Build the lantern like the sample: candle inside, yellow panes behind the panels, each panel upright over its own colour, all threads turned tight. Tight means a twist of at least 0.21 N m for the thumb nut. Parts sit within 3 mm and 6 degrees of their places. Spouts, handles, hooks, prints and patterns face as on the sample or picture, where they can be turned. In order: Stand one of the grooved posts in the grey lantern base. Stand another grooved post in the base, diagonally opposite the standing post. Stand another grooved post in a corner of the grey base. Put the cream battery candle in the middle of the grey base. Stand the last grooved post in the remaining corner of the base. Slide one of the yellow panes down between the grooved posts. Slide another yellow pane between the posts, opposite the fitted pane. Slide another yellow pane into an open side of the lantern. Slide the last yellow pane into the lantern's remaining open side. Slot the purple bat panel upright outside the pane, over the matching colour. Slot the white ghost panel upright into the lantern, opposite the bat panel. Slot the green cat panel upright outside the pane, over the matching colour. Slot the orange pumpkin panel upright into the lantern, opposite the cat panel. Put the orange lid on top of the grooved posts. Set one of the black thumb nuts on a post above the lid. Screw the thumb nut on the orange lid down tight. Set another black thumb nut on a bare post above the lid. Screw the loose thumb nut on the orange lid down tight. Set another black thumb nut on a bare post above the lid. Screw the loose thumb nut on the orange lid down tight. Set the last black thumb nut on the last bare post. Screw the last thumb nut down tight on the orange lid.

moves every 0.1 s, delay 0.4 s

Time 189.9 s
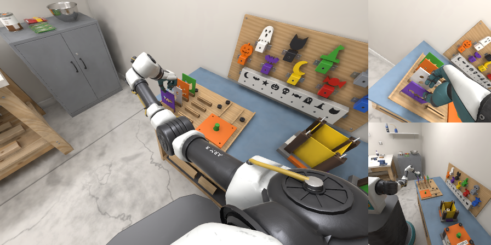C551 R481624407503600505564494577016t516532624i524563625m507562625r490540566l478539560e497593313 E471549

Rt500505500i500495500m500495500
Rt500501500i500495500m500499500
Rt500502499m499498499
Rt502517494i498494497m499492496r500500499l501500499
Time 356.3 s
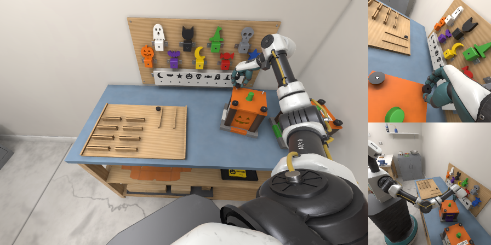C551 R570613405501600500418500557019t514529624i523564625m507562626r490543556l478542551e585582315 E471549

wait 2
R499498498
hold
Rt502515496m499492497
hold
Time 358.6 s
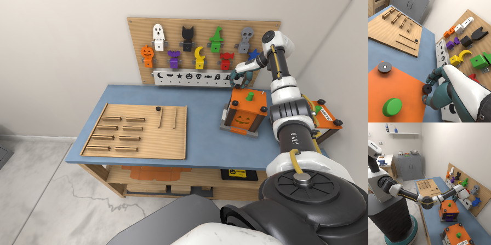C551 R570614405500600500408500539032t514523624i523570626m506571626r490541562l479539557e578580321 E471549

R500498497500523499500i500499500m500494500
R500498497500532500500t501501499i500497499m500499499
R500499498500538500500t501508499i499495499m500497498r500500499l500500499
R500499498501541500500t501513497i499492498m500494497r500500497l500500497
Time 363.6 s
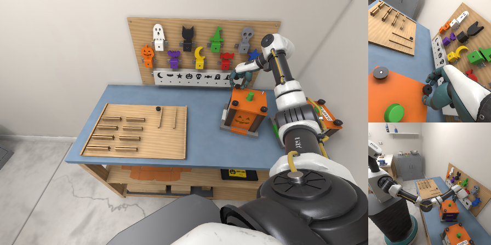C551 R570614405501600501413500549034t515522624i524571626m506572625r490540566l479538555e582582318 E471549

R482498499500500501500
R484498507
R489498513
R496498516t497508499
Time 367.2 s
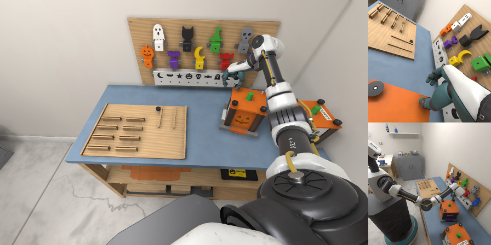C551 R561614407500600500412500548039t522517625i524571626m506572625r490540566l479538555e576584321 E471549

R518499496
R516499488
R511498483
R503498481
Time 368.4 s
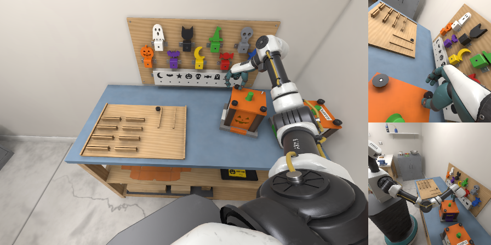C551 R563614404500600500412500548041t515515625i524571626m506572625r490540566l479538555e581584318 E471549

R510499513
R515499506
R518499498
R517499490
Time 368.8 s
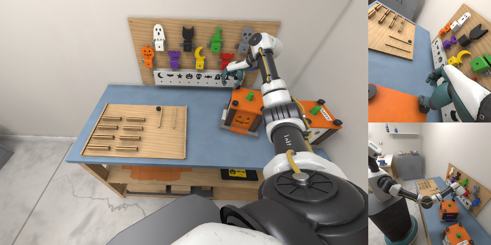C551 R561614410499600500413499548033t522524624i524571626m506572625r490540566l479538555e573582324 E471549

R514499485
R511498483
R509498483
R505499486
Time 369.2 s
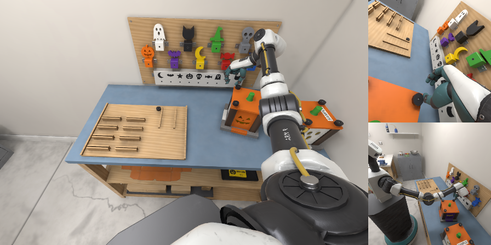C551 R567614410500600500412500548028t513528623i524571626m506572625r490540566l479538555e573579324 E471549

R501500490
hold
hold
R499498498
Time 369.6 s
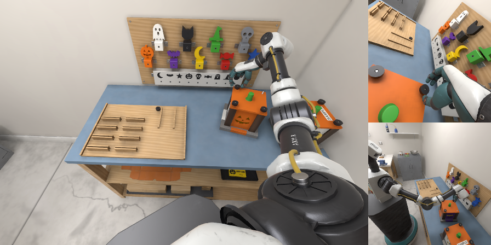C551 R570614405500600500412500548034t515523624i524571626m506572625r490540566l479538555e581581319 E471549

hold
hold
hold
hold
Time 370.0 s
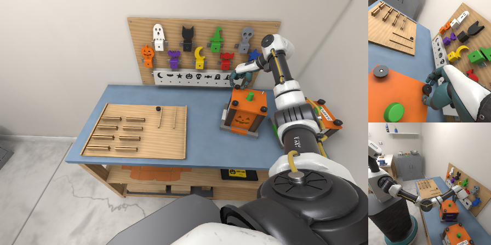C551 R570615405500600500412500548034t515523624i524571626m506572625r490540566l479538555e582581318 E471549

hold
R500499498
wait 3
R499498497500501500500t500505500i500494500m500495500l500501505
R499498497500503500500
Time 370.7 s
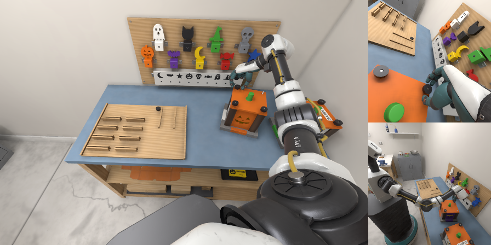C551 R570615404500600500412500548034t515523624i524571626m506572625r490540566l479538555e582582318 E471549

R499498498500509500500t500505500i500493500m500495500
R500497498500516500500t500504500i500493500m500495500l500501501
R500498498500526500500t500499500i500493500m500495500
R500498498500535499500i500499499m500494500
R500498498500540500500t501509498i499494498m500496498r500500499
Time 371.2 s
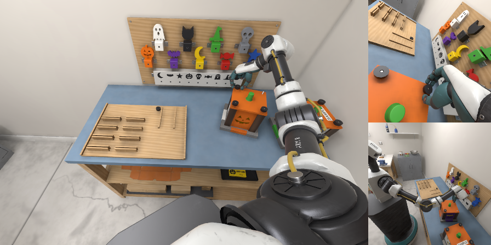C551 R570615404500600500414500551025t515526624i524566626m506567626r490540566l479538559e584582316 E471549

R500498498501541500500t502518495i498490496m500492496r500500497l500500498
R500498498501541500500t503525492i497486495m500488494l501500497
R500498498500545500500i497486495r500500497
R500498499500551500500t502519494i498488496m499489495r500500497l501501497
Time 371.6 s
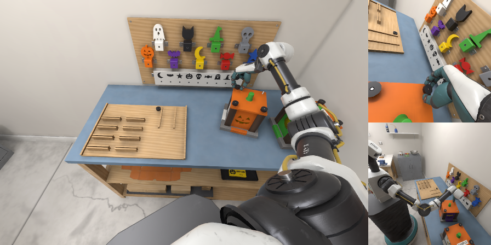C551 R570615404501600499441501581022t515526625i524563626m506564627r490540566l479539559e595582307 E471549

R500498499500555500500m499489495r500500497
R501497499500556499500t502521493i497487496m499488495r500500497l500500498
R501497499500556499500t503523492r500500497l500500498
R500497498500555499500t504521493i497488496m500489495l500500498
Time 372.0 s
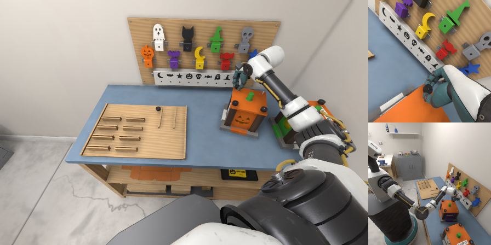C551 R570615404500600500499500600018t515530624i524562626m507564626r490540563l479539557e590591306 E471549

R501497497500555499500t506523492i497487495m500488495r500501498l500501498
R501497497499554499500t508523492l500501498
R501497497499549499500r500501498
R500497496499540499500t510522493r499501499l500501499
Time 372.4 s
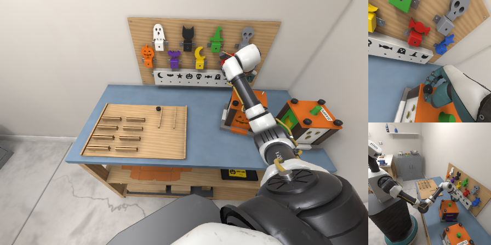C551 R570615404499600500571501571018t511530624i524561626m505564625r490540559l479540554e562601316 E471549

R501497495500534499500t512522493r499501499
R501497495500531499500
R500497495499520500500t514522492r500502499
R500497495499508500500
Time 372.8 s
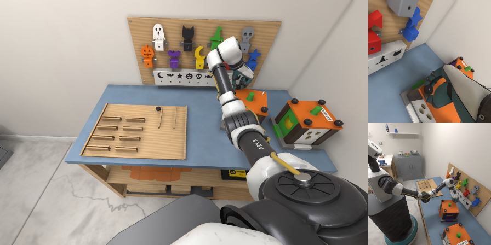C551 R570615404499600500600501506017t508530623i524560625m506565626r490541557l478541551e544591326 E471549

R500497495500502500500t516522492m499486494
R499497496500500500500
hold
Rt517522492i496487495m500486494
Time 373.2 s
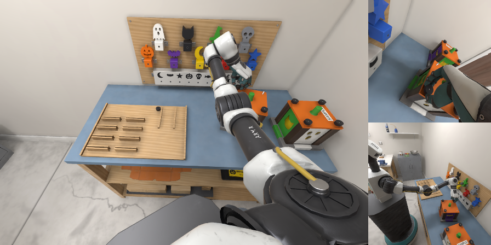C551 R570615404500600500596500472016t508531623i525560625m506565626r490543556l478542551e539581331 E471549

R500497496
hold
R499497497500500500500t517522492i496486495
hold
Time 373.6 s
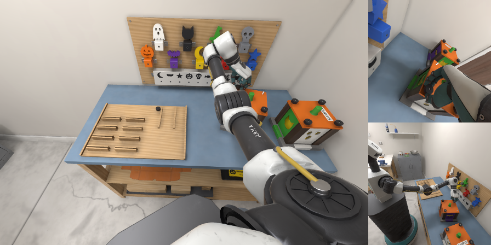C551 R570615404501600500596499473017t509531623i525560625m505565626r490543556l478542551e538581331 E471549

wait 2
R500498496500496501500t512519494i497487495m500487495
R500497496500489501500t506508498i498495498m500495498
R501497496500482501500t499499500i500501500m500501500
R501496497500478501500t499497500i499503500m500503500
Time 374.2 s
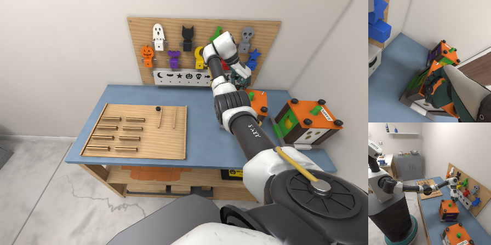C551 R570615404501600499596499473017t511531623i525561626m506565626r490543556l478542551e538581331 E471549

R500486498501484500500t499495500i499504500m500504500
R498477498501491500500t501487500i500514499m500512499r500498504l500499503
R484476498500491500500t502489500i499515498m500510499r500499503
R470484498500487500500t503493500i499509499m500505499r500498507l501498506
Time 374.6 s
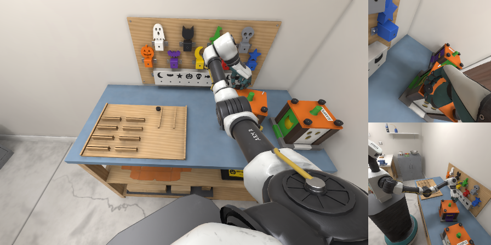C551 R570615404500600499600500491020t512530624i526563626m506567626r490543556l478542551e542589327 E471549

R458498498500483500500t502498501i498501500m501499500
R455510498500480500500i499498501r500500504l500500503
R454515498500479500500r500500502l500500502
R454515498500480500500t501500500r500500502
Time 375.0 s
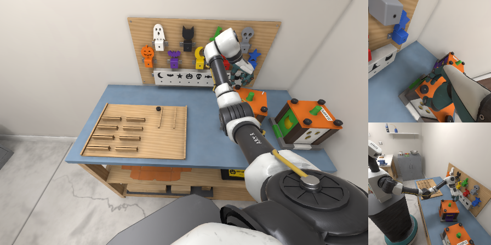C551 R565607404500600500600500508044t513518624i525578625m506578625r490542559l478541554e541591327 E471549

R453515497500480500500
R453516497500480500500l501500501
R454516497500480500500
R454515498500480501500
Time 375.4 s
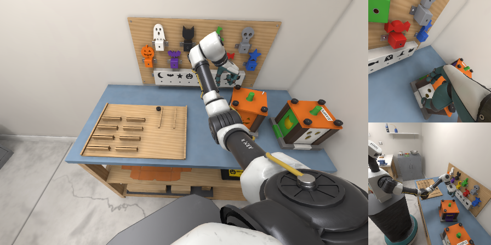C551 R547611404500600500593500536044t514517625i524577625m507576625r490541564l478540558e532599322 E471549

R455515498500481501500
R454515498500480501500
R454515497501480500500
R453516497501480500500
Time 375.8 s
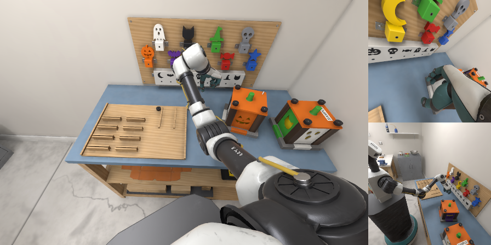C551 R528619403501600499579500561044t515517624i524577626m507576625r490541566l479539559e523604316 E471549

R453516497500480500500
R454515498500480501500
R453515498500480501500
R454515498500481500500
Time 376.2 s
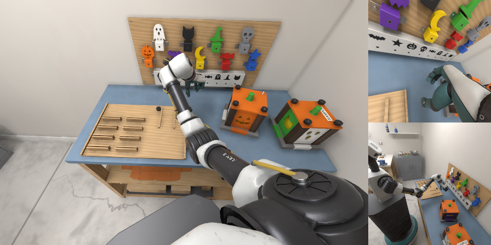C551 R509626403500600500558500581044t515517624i524577626m507576625r490541566l479539559e514607310 E471549

R453515498501480500500
R454515498501480501500
R459514497500482501500
R466513497500485501500
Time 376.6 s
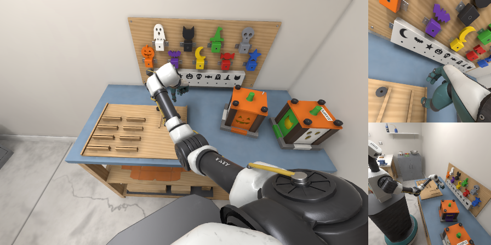C551 R489633403500600499533501594044t515517624i524577626m507576625r490541566l479539559e506607307 E471549

R478513498500491501500
R489514499500495500500
R496512499
R499508499
